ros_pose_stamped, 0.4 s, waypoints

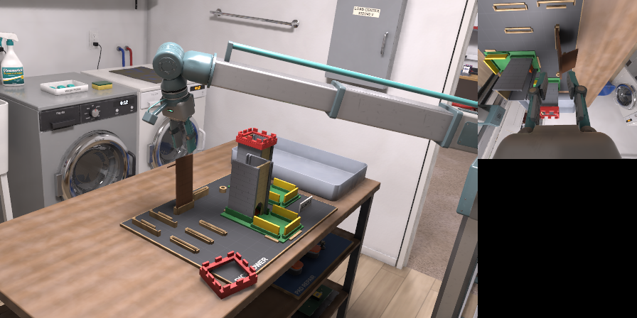R 620 -776 209, -27 3 -96, 1 -100 -3, 35. Base. Camera 1447 -46 609, -77 -52 -36, -59 80 10
pose: {position: {x: 0.6199, y: -0.7761, z: 0.2087}, orientation: {x: -0.990, y: -0.008, z: 0.137, w: 0.015}}
gripper: {position: 0.0348}
base: {forward: 0.0000, left: 0.0000, turn_left: 0.000}

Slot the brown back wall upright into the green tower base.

pose: {position: {x: 0.6100, y: -0.7755, z: 0.1761}, orientation: {x: -0.990, y: -0.008, z: 0.137, w: 0.014}}
base: {forward: -0.0001, left: 0.0000, turn_left: 0.000}
